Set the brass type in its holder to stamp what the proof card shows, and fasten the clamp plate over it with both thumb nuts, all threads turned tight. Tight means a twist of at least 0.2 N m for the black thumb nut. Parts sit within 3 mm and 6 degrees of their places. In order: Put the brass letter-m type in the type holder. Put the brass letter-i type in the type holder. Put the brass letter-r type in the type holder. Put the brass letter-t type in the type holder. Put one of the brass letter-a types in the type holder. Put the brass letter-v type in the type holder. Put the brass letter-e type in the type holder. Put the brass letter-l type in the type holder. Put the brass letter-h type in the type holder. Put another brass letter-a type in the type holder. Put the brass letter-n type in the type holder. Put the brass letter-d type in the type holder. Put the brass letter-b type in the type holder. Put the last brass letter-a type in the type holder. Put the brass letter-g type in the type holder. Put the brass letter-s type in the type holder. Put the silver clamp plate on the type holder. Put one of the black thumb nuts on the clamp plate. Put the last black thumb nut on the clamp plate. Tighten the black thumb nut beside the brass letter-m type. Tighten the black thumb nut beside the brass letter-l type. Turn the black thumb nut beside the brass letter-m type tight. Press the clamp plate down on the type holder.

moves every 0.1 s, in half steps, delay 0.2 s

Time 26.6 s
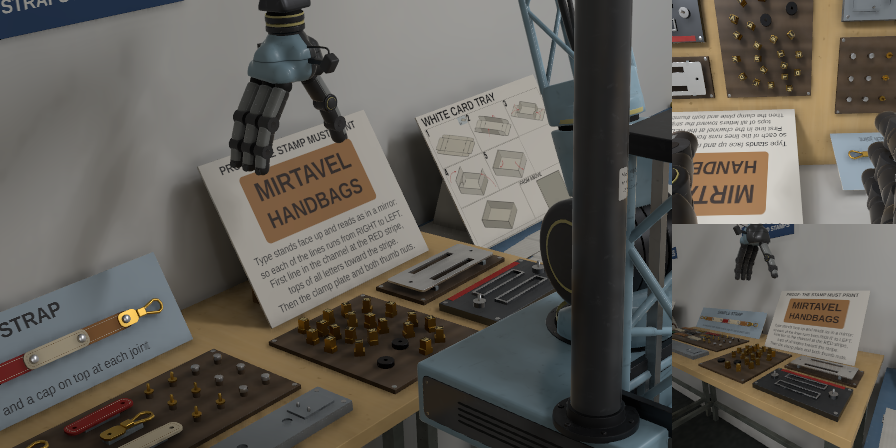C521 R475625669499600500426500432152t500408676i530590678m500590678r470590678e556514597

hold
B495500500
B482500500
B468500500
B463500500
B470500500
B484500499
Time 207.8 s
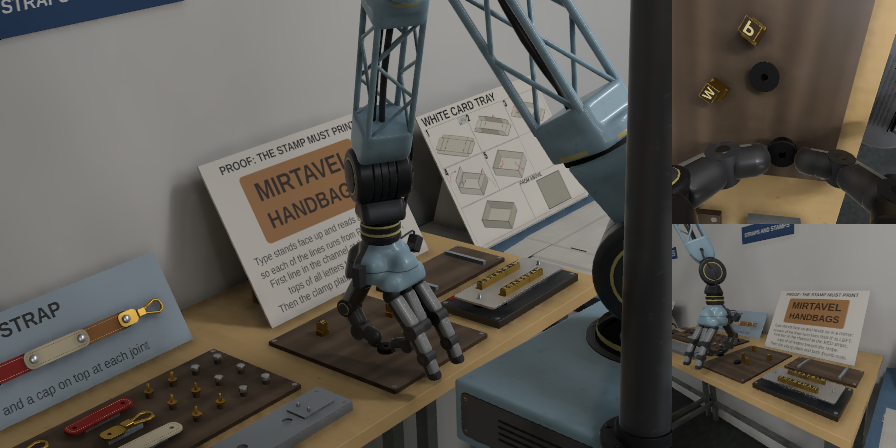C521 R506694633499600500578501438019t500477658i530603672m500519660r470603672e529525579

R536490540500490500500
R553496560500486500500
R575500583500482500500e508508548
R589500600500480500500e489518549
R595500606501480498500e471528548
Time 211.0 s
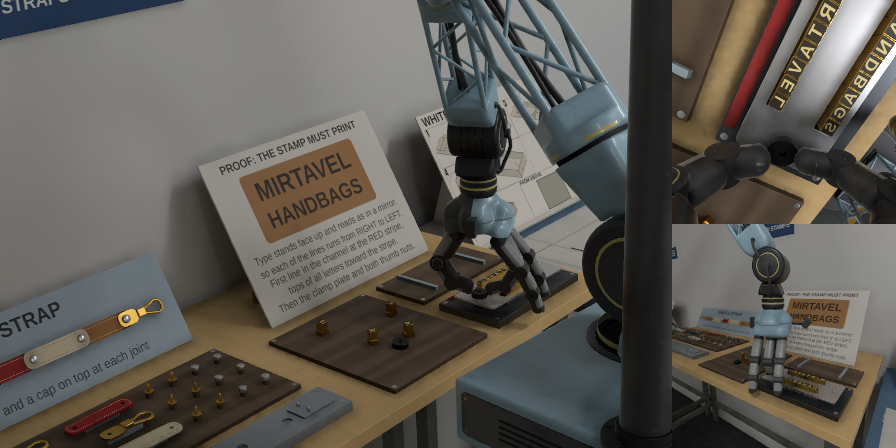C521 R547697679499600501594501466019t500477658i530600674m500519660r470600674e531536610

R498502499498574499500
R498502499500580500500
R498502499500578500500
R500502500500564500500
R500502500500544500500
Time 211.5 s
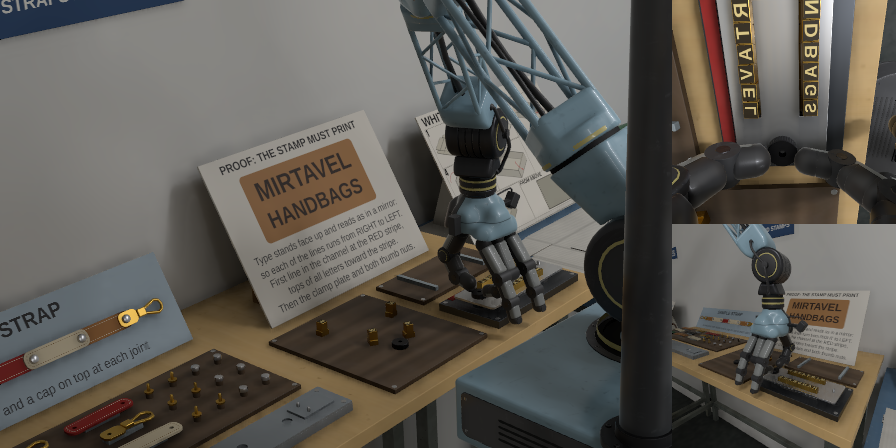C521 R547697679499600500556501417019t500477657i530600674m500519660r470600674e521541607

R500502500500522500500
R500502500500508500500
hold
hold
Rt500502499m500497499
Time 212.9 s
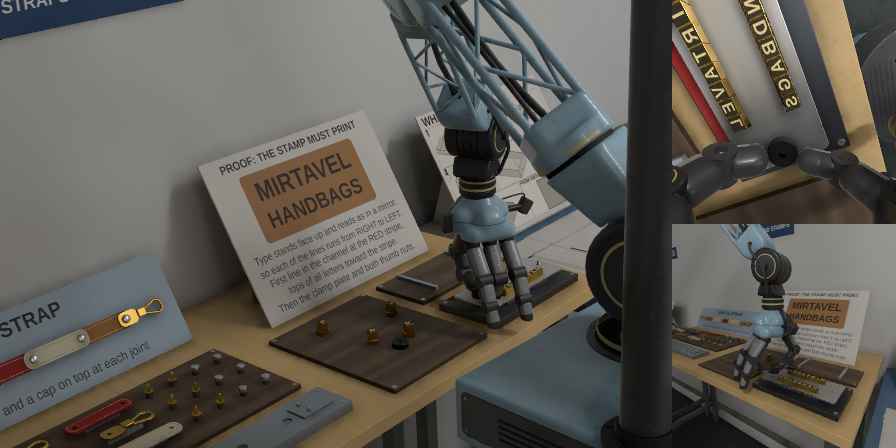C521 R546698679499600501537501407025t500474657i530600673m500522660r470601673e518543607

R500494500i500514490r500514490
R500486500i500510492r500510493
R500474500
R499462498i500503497r500502498
R490464491t500501500r500501499
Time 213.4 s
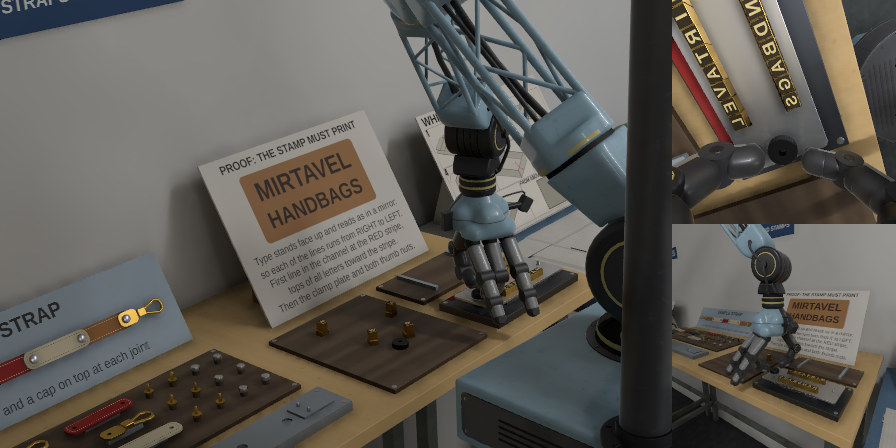C521 R547696679499600501537501407029t500472657i530622659m500524660r470623658e519541605

R479476479500498500500r500502498
R460490465500494500500r500504497
R444496452500492500500
R426500434498492499500r500502498
R409500420498490499500
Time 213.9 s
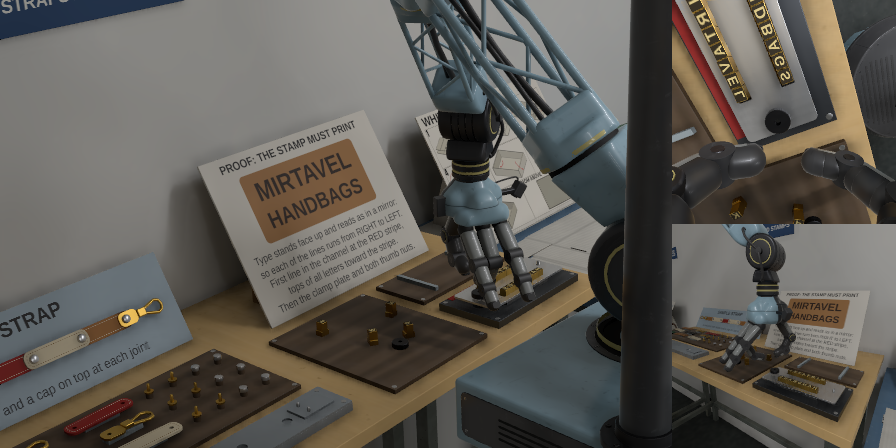C521 R542689675499600501539501408028t500473657i530624657m500524660r470623659e519537597

R408502418500490500500
R416504425500490500500
R432514440500492500500
R451526456500494500500
R469528472
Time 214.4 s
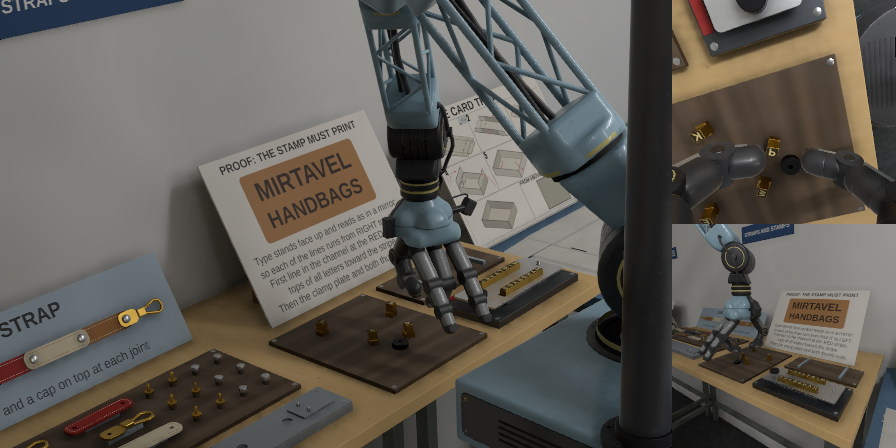C521 R518690653499600501548501412028t500473657i530624657m500524660r470625657e514534576

R483522487498498501500
R495514494
hold
hold
hold
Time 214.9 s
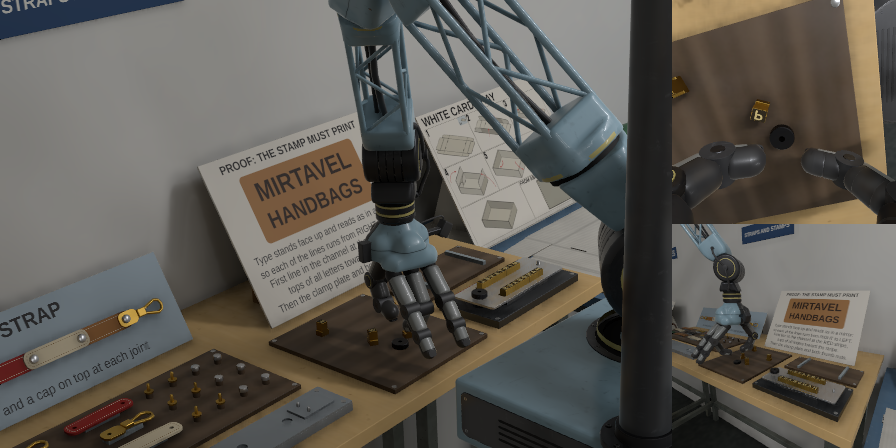C521 R512696648499600500550500413028t500473657i530624657m500524660r470625657e511536576

hold
R498504499
R498510499
R498518499
R500524500
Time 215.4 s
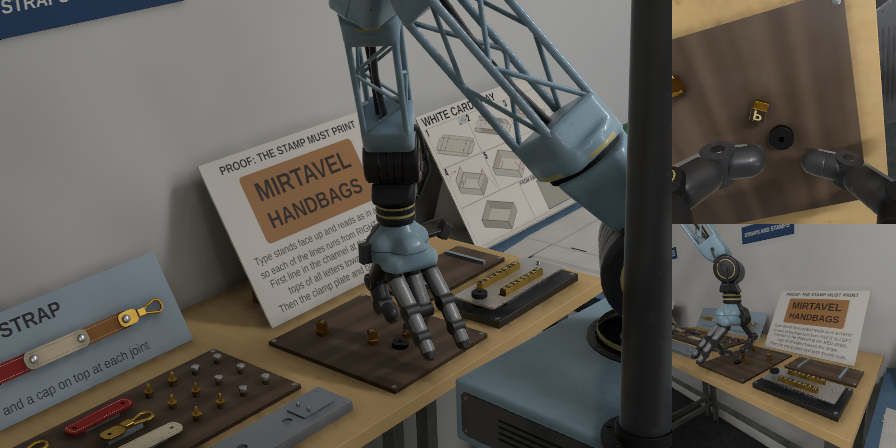C521 R512697648499600500550500413028t500473657i530624657m500524660r470625657e511536577

R500526500
R500524500
R500518500
R500512500
hold
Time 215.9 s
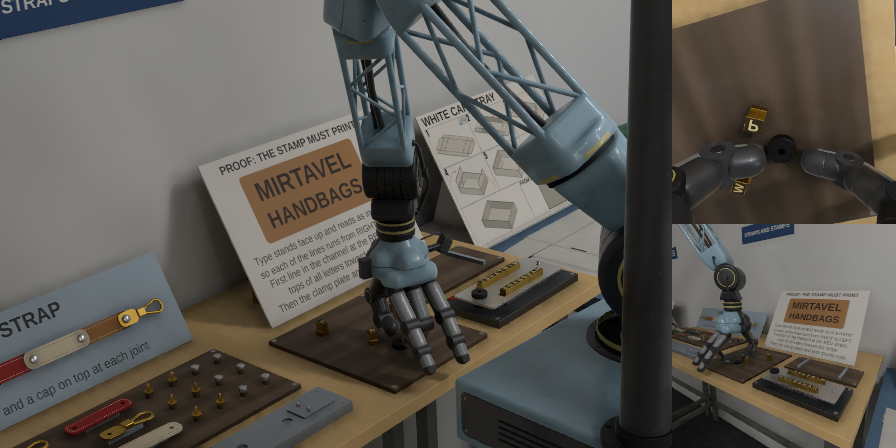C521 R512703648499600500550500413028t500473657i530624657m500524660r470625657e508540581

hold
hold
Rt500503500m500497500
Rt500505500m500495500
hold
Rt500504500m500495500
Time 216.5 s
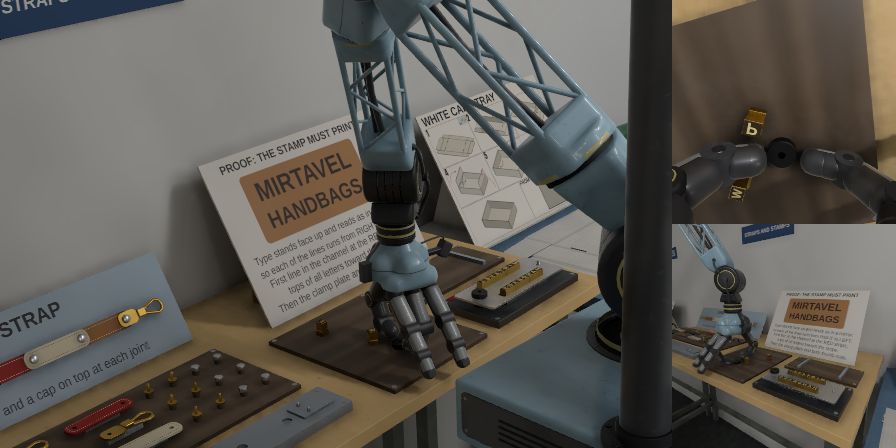C521 R512704648499600500550500413025t500474657i530624657m500523660r470625657e508540581

Rt500498500m500495500
Rt500499500m500498499r500499501
Rt500501499i500496504m500496498r500494505
Ri500493506r500493506
Rt500504499i500493506m500496499r500493506
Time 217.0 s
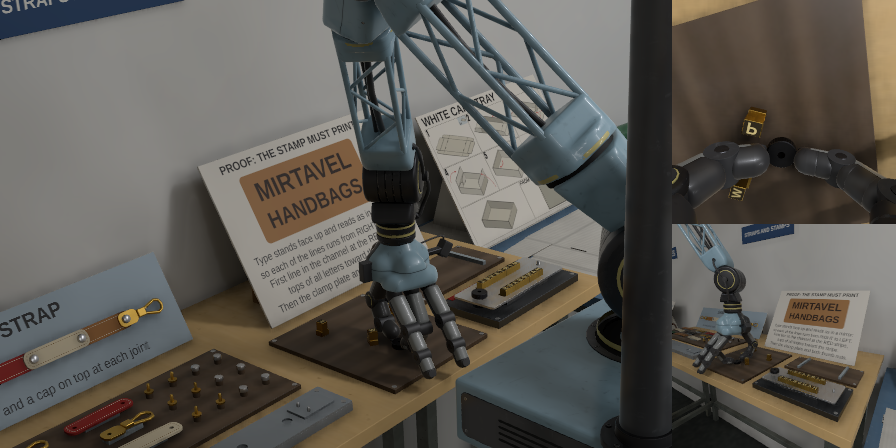C521 R512704648499600500550500413019t500476658i530624658m500518660r470623658e508540581

Ri500492506r500492506
R500498500i500492506r500492506
R501494498i500492506r500492506
R501486498i500492505m500496498r500492505
R500478500t500504498i500493504m500495497r500495503
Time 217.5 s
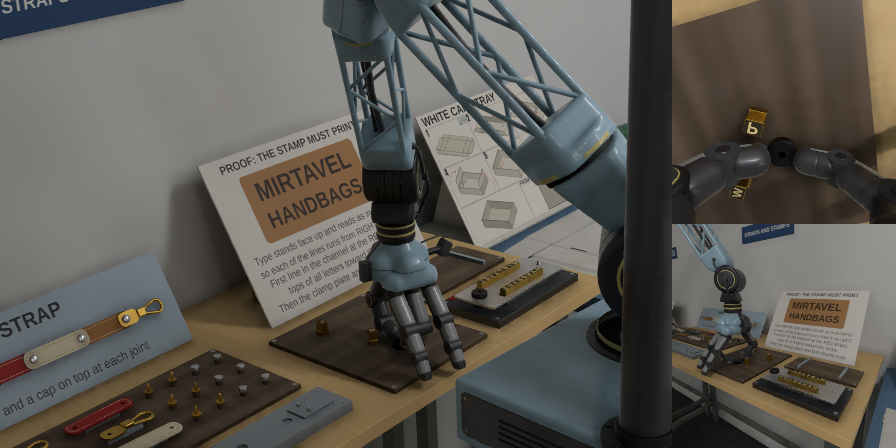C521 R512703648499600500550500413018t500477658i530612667m500519660r470611668e508539581

R500466500
R502450501i500494503m500495498r500496502
R505450504501498498500
R511464512501496498500
R524484526500490500500r500496502
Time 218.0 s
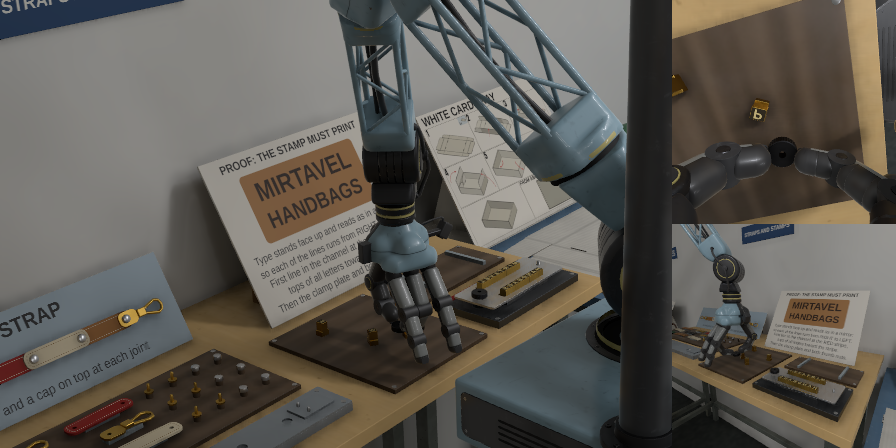C521 R512693648499600500550501413018t500477658i530602673m500519660r470604672e513534574

R545494545500484500500
R563498561500478500500e507508552
R576500573500476500500e508512565
R583500579500474500500
R586500582500474500500
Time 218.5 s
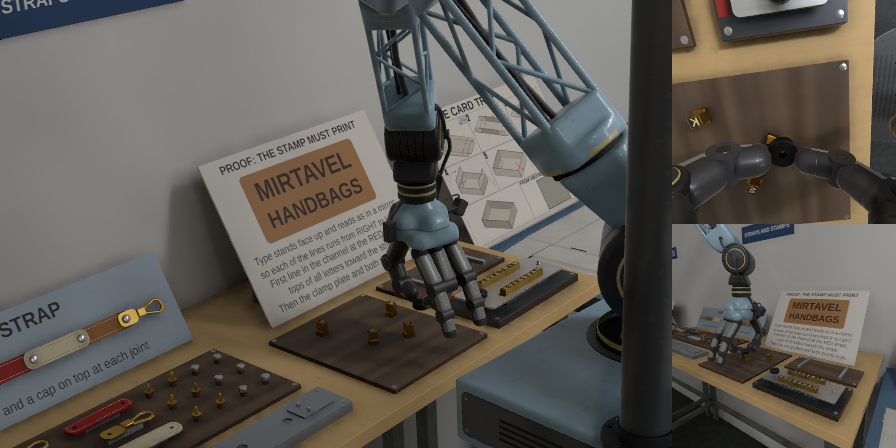C521 R525691661499600500563501423018t500477658i530601673m500519660r470600674e516534585

R586500582500474500500
R586500582500474500500
R589498585502476501500
R591498588502474501500
R594498589502472499500
